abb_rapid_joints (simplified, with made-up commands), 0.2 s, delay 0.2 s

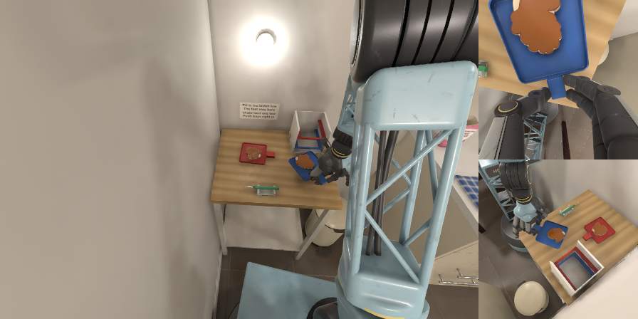R joints -27 27 -32 127 29 30 40, 575 -7 86, 4 0 -100, 38 -92 2, 25, tips 0 -25 175, 30 16 176, 0 24 178, -30 94 176. Torso joints 514. Camera 15 219 811, 62 14 -77, 22 -98 0
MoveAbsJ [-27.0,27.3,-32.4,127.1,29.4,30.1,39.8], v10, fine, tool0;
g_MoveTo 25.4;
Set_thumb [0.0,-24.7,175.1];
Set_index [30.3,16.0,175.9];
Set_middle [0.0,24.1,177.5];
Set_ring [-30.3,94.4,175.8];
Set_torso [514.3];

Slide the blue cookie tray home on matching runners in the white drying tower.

MoveAbsJ [-33.0,32.4,-37.8,123.5,36.6,32.3,61.0], v150, fine, tool0;
g_MoveTo 10.8;
Set_thumb [0.0,-2.3,166.6];
Set_index [30.3,3.4,170.7];
Set_middle [0.0,-1.7,167.5];
